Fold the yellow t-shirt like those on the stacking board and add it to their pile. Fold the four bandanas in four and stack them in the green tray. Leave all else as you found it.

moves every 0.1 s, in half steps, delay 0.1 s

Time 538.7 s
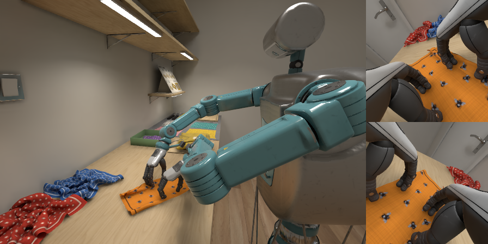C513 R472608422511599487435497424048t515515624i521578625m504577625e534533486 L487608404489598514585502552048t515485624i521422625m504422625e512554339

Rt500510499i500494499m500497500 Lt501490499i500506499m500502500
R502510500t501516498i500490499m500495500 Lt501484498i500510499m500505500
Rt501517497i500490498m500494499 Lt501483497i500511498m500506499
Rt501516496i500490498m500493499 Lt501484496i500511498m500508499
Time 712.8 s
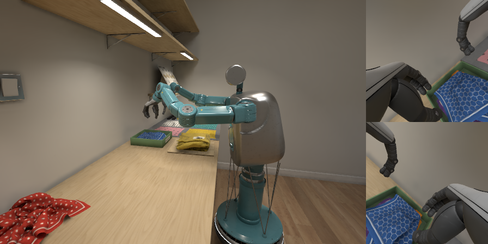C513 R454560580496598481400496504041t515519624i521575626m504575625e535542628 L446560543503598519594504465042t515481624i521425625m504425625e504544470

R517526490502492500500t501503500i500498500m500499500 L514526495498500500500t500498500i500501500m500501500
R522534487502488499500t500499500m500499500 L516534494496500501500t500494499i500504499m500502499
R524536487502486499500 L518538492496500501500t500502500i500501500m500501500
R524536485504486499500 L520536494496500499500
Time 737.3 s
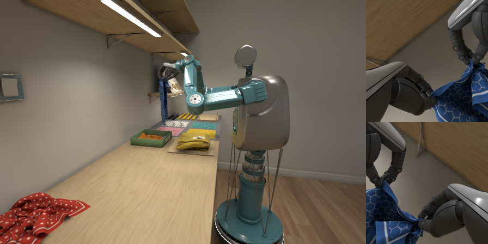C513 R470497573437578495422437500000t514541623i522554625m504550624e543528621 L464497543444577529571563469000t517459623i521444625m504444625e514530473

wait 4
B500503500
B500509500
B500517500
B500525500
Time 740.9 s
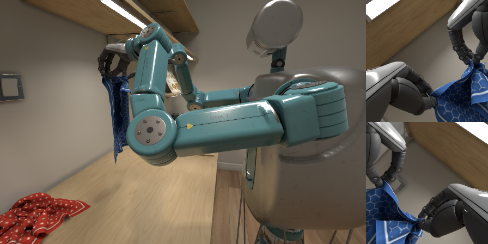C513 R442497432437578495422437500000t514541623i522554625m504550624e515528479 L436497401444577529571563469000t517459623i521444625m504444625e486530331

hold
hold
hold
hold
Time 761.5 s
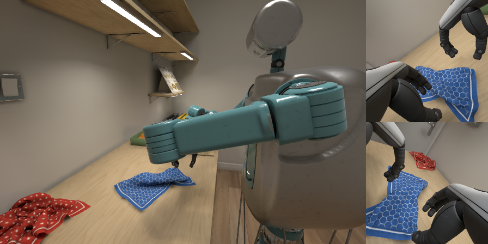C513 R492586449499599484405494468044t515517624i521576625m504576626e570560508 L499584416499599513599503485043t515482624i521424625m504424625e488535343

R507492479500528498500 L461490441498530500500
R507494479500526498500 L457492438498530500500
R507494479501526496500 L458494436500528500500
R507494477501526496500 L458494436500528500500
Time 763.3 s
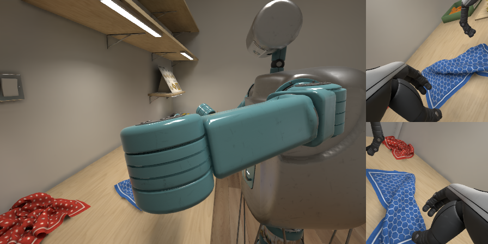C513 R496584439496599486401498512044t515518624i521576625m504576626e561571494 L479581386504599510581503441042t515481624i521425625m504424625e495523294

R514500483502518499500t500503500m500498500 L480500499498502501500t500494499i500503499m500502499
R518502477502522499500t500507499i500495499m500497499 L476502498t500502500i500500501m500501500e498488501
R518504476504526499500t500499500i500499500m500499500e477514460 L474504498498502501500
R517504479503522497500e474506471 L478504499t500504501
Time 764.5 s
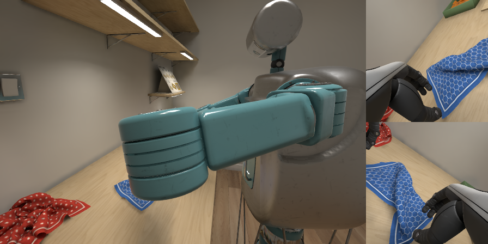C513 R504586429496600494414499552037t515521624i521573625m504573625e527543491 L468584385501600505579502439039t515480625i521427626m504426625e493522296

R509514488503530497500e453446448 L486516499497500503500
R509514488503530497500e463462448 L488518499497502503500
R507514489505528497500e472474452 L490520500498502501500
R506516493505528497500e479484458 L494522501498502501500
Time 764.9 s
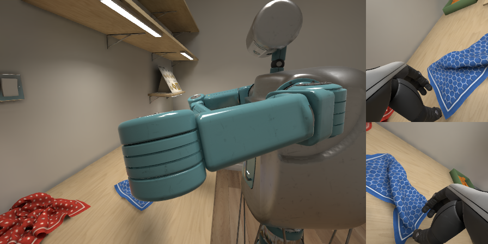C513 R506589426497600498427499569037t515521624i521573625m504573625e517531480 L465588385500600504579502439039t515480625i521427626m504426625e493523297

R503518495503528497500e484492463 L496522501498500501500
R501524494503524497500e487496468 L498528501498500501500
R501532496502518499500e493508478 L498534500498500501500
R500536500e500518490 L500538500
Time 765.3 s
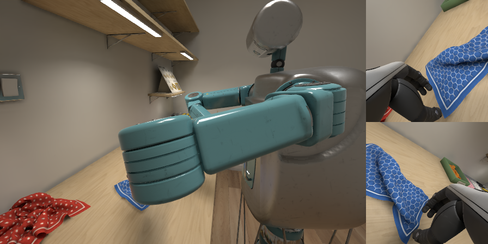C513 R507593425499600501442498581037t515521624i521573625m504573625e513528472 L464593385499600502579502438039t515480625i521427626m504426625e492525299

R502540500500504500500e503522495 L500540500
R500532500 L500532500
R500522500 L500522500
R500510500 L500512500
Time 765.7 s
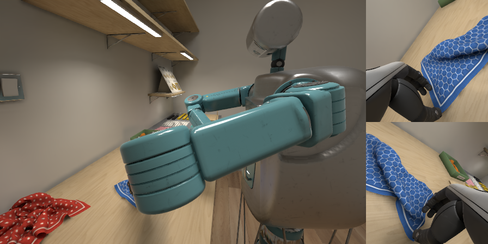C513 R507599425499600502446498584037t515521624i521573625m504573625e513532470 L464600385499600501578502438039t515480625i521427626m504426625e492529300

R500504500
hold
hold
R500504500 L500502500
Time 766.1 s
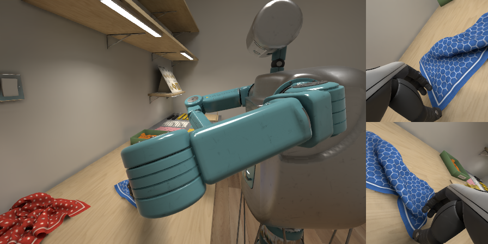C513 R507602425499600502446498584037t515521624i521573625m504573625e514533470 L464602385499600501578502438039t515480625i521427626m504426625e493530300

R500508500 L500506500
R500514500 L500514502
R500518500 L500518502
R500520500 L500520502
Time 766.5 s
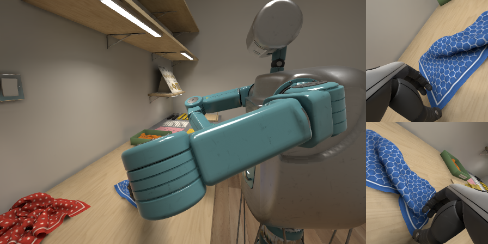C513 R507604425499600502446498584037t515521624i521573625m504573625e514534470 L464604385499600501578502438039t515480625i521427626m504426625e493531300

R500520500 L501518502501500502500
R500516500 L501514502
R500512500 L500510502
hold
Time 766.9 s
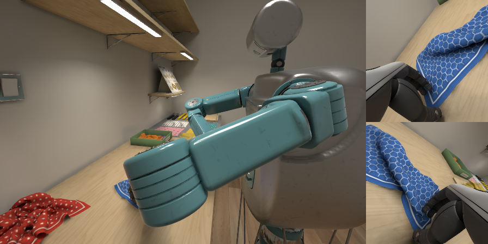C513 R507607425499600502446498584037t515521624i521573625m504573625e514536470 L464607386498600502578503438039t515480625i521427626m504426625e493534301

hold
L500500500
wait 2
R500502500 L500502500
R500504500 L500506500
R500506500 L500508500
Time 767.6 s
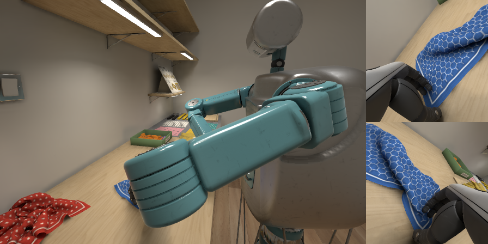C513 R507608425499600502446498584037t515521624i521573625m504573625e514537470 L464608386498600502578503438039t515480625i521427626m504426625e493534301

R500508500 L500510500
hold
Lt500499500
Rt500501500i500499500m500499500 Lt500497499i500503499
Rt501508499i500495499m500497499 L500508498t501493499i500506499m500501500
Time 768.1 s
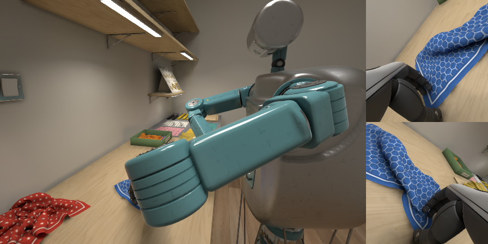C513 R507608425499600501446498584037t515521624i521573625m504573625e515537470 L464608386498600502578503438039t515481624i521427626m504426625e493535302

Rt501514497i500491498m500494498 Lt501489498i500508498m500503499
Rt502517496i500490498m500494498 Lt502484497i499509498m500504499
Rt502520495i499489498m500493499 Lt502481496i499510498m500506499
Rt501512497 Li500508498
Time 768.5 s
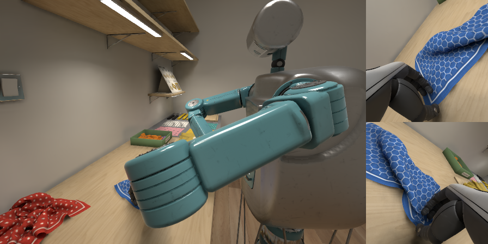C513 R507609425499600501446498584016t516534621i521564623m504567623e515537470 L464608386498600501578502438022t516470622i521436624m504429624e493535302

Rt500504500i500496500 Li500505499m500504500
R500504498t499497502i500500501m500499501 L500506498t499500501i500501500
R500506500t499494503i500502501 Lt499505502i500498501
Rt499494502i500502501 L500508498t499507503i500497502m500500501
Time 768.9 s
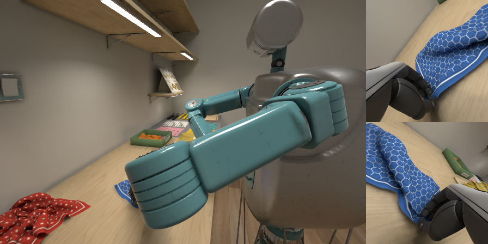C513 R507609425498600502446497584006t516540621i521559623m504562623e514537469 L463609386497600502578503438008t516461621i521442623m504434624e493535302

Rt499494502i500503501m500500501
Rt499494502 L500510498t499506502
Rt499494502i501504501 Lt499506502i500497501
Rt499492502i501505501m500503501 Lt499508502i500495501m500499501
Rt499490503i500506502m500505502 Lt499510502i501492501m500498501
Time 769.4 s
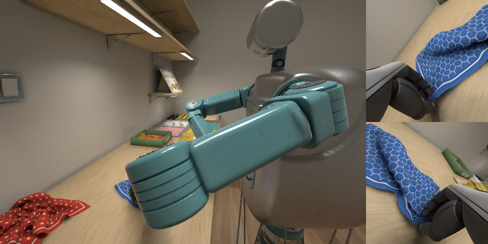C513 R507609425498600502446497584009t516537622i521560624m504562624e515537469 L463608386497600502578504438011t516463622i521441624m504434624e493535302

Rt499489503i500506502m500505502 Lt499510502i501492501
Rt499488503i500506502m500505502 L503510497t499512502i501493501
Rt500488502i500506501m500505501 Lt499512502i500495501m500498501
Rt500487502 Lt499513503i500496501
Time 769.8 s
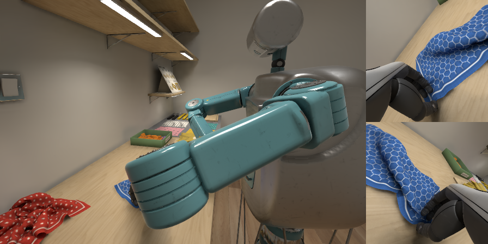C513 R507608425498600502446497584017t515533623i521565625m504565625e514537469 L463608386497600502578504438019t516467623i521434625m504433625e493535302

R502508499t500487502m500504501 Lt499513503
R502506499t500489502i501501500m500500501 Lt499505501i500499500
Rt500499501i500498500 L503512497t500496499i500505499m500502499
Rt500507499i500494499m500497499 Lt501489498i499509498m500505499
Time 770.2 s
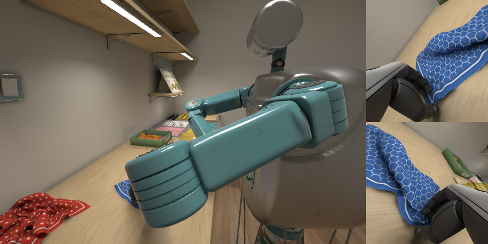C513 R507608425498600502446498584025t516528624i521569626m504568626e514537470 L463608386497600502578503438024t515471623i521431625m504432625e493535302

Rt501513497i499491498m500496498 L500510498t502483496i499512497m500507498
Ri500492498 L499508498t502484495i499510497
Rt500507498i500496499 Lt501491497i500505499
R500506502t500506498i500496499m500498500 Lt500498500m500502500
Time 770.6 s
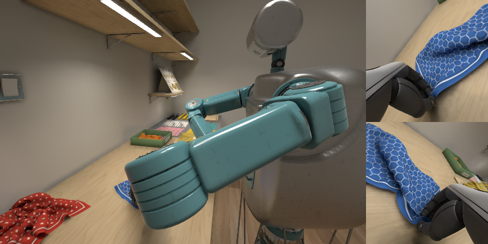C513 R507609425499600502446498584008t516539622i521560624m504564624e515537469 L463609386498600502578503438001t517457620i520443622m504439623e493535302

L502506499t500500501m500501501
R500506500t500502500i500498500 L500508500t499501501i500500501
Rt500500501i500499500 L500510500t499503501i500499501
R500508498t500497501i500501500m500500501 Lt499504502i500498501
Rt500496501i500501501 Lt499505502i500497501m500499501
Rt500499501i500499501m500499501 L502512499t499505502
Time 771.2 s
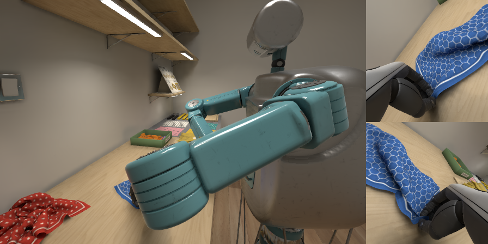C513 R507609425498600502446497584004t516541621i521558623m504562623e515537469 L463609386497600502578504438002t516459622i520443623m504441623e493535302

Rt500502500i500498500 Lt499507502i501496501
Rm500499500 Lt499508503i501496502m500498502
Rt500502500 Lt499509503
Rt500499501i500500501m500500501 L503512497t499510503i500496502
R500508500t500497501i500501501m500501501 Lt499511503i500496502m500497502
Rt500496501 Lt499512502i500496501
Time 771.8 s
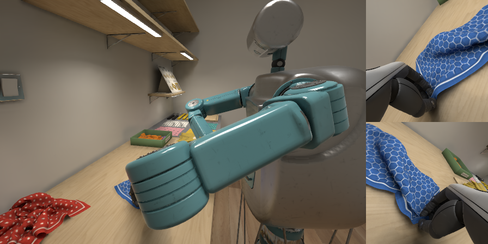C513 R507608425498600502446497584003t516541622i521558624m504560624e515537469 L463608386497600502578504438006t516461623i521441625m504440625e493535302

Rt500496501m500501501 Lt499513502i500496501
Rt500497501 Lt499506502i500500501m500501501
Rt500501500i500499500m500499500 L503514497t499500501i500504500m500505500
R500508500t500506499i500496499m500498500 L503512497i500505500
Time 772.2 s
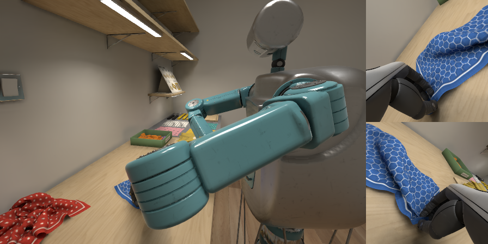C513 R507608425498600502446497584004t516540622i521557624m504560624e515537469 L463608386497600502578504438011t516465624i521440626m504440626e493535302

R500506500t501507498i500495499 Lt500497501i500506500m500506500
Rm500498500 L501512496i500505500m500505500
Rt501506498m500498500 Lt500497501i500506500m500506500
Rt501507498i500495498 L500512498t500495500i500506499m500506499
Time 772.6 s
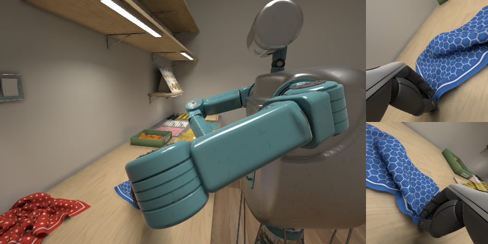C513 R507608425498600502446497584000t516542622i521556624m504558624e515537469 L463608386497600502578503438002t515463625i521446626m504446626e493535301

R500508498 L500510498t500494500i500506499m500506500
Ri500494498m500498499 Lt500492499i500505498m500506499
Lt500494498i500503499m500502499
Lt500489496i499507497m500503497
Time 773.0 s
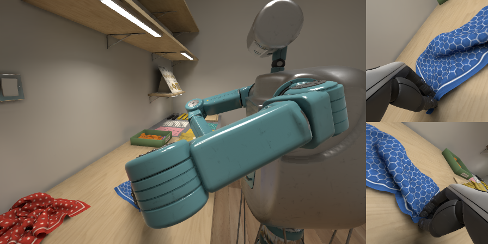C513 R507608425498600502446497584000t516543622i521557624m504558624e515537469 L464608386497600502578503438000t515462626i522448626m504450626e493535301

Lt501484494i498511496m500505497
Lt501482494i498512496
R500506500
hold
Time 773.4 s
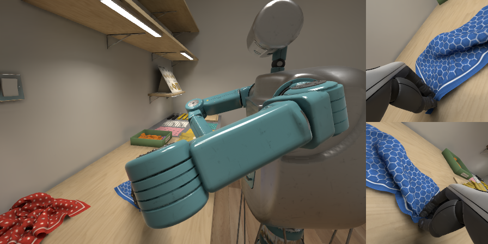C513 R507608425498600502446497584000t516542623i521556624m504558624e515537469 L464608386498600502578503438000t515462625i520449626m504451625e493535301

R500508500 Lm501504498
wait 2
R500504500 L497506497
R498500501 L497502495
R497492503 L494494492
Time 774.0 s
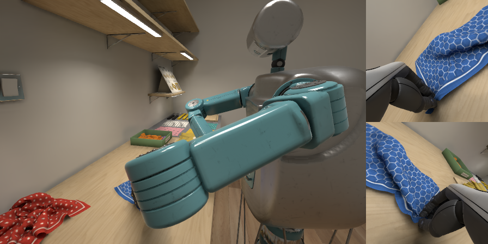C513 R507608425498600502446497584000t516542623i521556624m504558624e515537469 L463608386498600502578503438000t515461625i520450625m504451625e493535301

R497482503 L494484492
R497478505 L491478494
R497478505 L491478494
R495478505 L493480494
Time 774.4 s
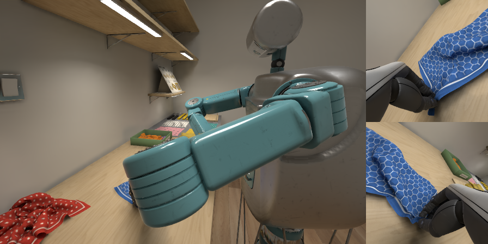C513 R506605426499600502446498584000t516542623i521556624m504558624e514535471 L462604384497600502578503438000t515461625i520450625m504452625e493533300

R495478503 L493478494
R497478503 L493478494
R497480505 L493480494
R497484503 L493484494
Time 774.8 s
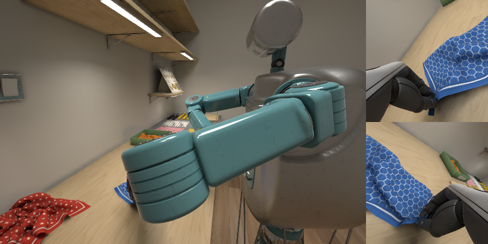C513 R506601427499600502446498584000t516542623i521556624m504558624e514533472 L461601383498600502578503438000t515461625i520450625m504452625e493530298

R498490501 L495488497
R498494501
L500498500
R500500500
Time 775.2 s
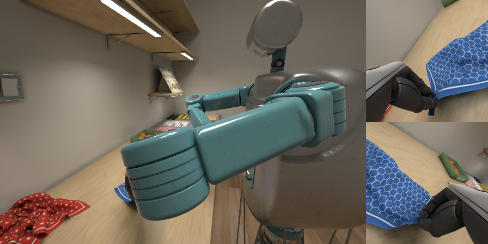C513 R505598428499600502446498584000t516542623i521556624m504558624e514531474 L460598382498600502578503438000t515461625i520450625m504452625e493529297

hold
hold
R500496502500498500500 L496496501500502500500
R497488503502496500500e496482501 L489488504
R495478505502494500500e492464500 L480478508501504502500
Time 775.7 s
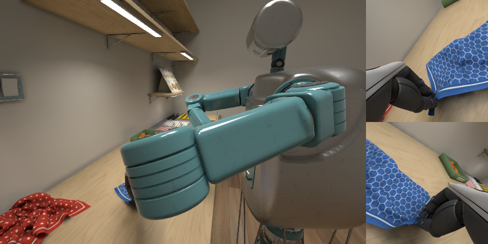C513 R505598428499600502445498584000t516542623i521556624m504558624e514531474 L460597382498600502578503438000t515461625i520450625m504452625e493528297

R494470507503492503500e490448498 L475470509503506503500
R493460511503490503500e492436498 L471460510503506503500
R491450510505490503500e494428501 L467450511503506503500
R489446510506488501500e498428500 L469446511503508503500
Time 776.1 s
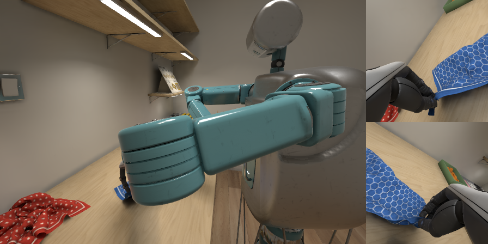C513 R503590429496600504440495580000t516542623i521556624m504558624e512521474 L454590384496600504576506435000t515461625i520450625m504452625e492525298

R490442508505488503500e502422499 L471444508505508503500e499462498
R491440504503490503500e506430499 L479442503505506503500
R491438502503494503500e509428496 L484438500503504503500
R491438502506496501500e511426496 L488438499503502503500
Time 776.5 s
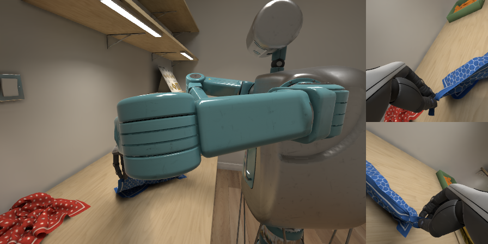C513 R501578431494600507434491575000t516542623i521556624m504558624e513506474 L448578386494600507572509431000t515461625i520450625m504452625e492517298

R491436502505496503500e515430497 L488436499503502505500
R492438500505496503500e520428492 L490436500503502505500
R492438500503496503500e524430495 L492436500503502503500
R490438498503496503500 L493440496503502503500
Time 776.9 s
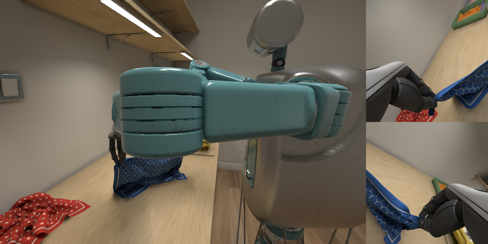C513 R499565431491599510433486573000t516542623i521556624m504558624e516491472 L446565386491599510571513430000t515461625i520450625m504452625e493511297

R491436496503496503500e526446496 L491436494505502503500
R495436495504496501500e531436491 L494434492503502503500
R498436491504496501500e530444493 L496438489501502502500
R503440486e529452492 L502442484500502500500
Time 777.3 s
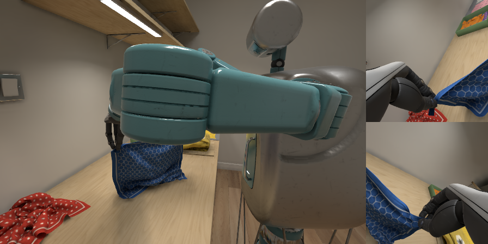C513 R498553431490599512431484570000t516542623i521556624m504558624e522478472 L445553385489599512569516430000t515462625i520450625m504452625e494506294

R507442481499498498500e534448487 L505442481
R514444475e533450483 L512442474498502500500
R520446470499496498500 L518446469496502499500
R522452466499496498500 L520452466
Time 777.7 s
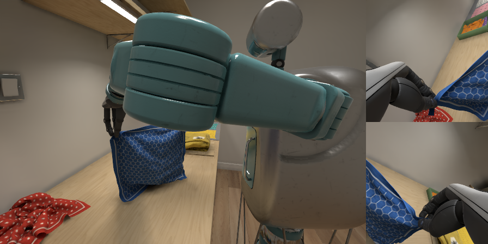C513 R500539426490599512429485569000t516542623i521556624m504558624e528467469 L446539380489599512568516429000t515462625i520450625m504452625e497501291

R523454464 L521454464497500497500
R528460461497498497500 L526458459495502495500
R533466458493496494500 L531464458494502492500
R534472459492496492500 L535472457492502492500
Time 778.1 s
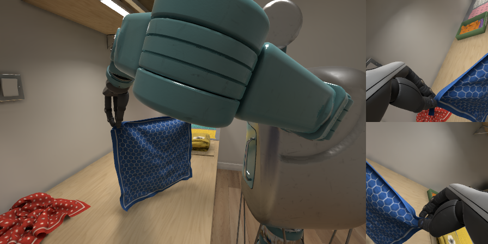C513 R506530418492599510428487568000t516542623i521556624m504558624e532463465 L451530372492599509568512428000t515461625i520450625m504452625e501498286

R534476459492496492500 L535478457492502492500
R532482460492498492500 L534482461491502494500
R529488466493498494500 L528488468493500494500
R523494475495498497500 L522494476
